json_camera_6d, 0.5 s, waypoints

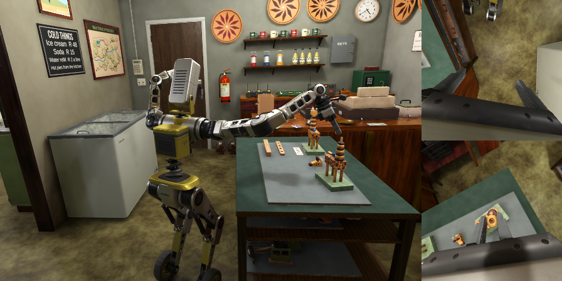R 581 -44 1195, 51 86 9, -35 30 -89, 23. L -118 -315 1901, 5 95 30, -86 -12 50, 110. Base. Camera 635, -5 -95 -30
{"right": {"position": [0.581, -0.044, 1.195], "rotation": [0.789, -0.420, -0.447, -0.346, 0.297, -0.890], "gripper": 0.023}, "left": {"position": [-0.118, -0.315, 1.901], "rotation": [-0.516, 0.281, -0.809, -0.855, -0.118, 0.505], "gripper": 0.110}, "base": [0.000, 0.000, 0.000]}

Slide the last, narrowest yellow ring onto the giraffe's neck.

{"right": {"position": [0.599, -0.025, 1.196], "rotation": [0.789, -0.421, -0.448, -0.347, 0.296, -0.890], "gripper": 0.018}, "left": {"position": [-0.118, -0.315, 1.901], "rotation": [-0.516, 0.281, -0.809, -0.855, -0.118, 0.505], "gripper": 0.110}, "base": [0.000, 0.000, 0.000]}
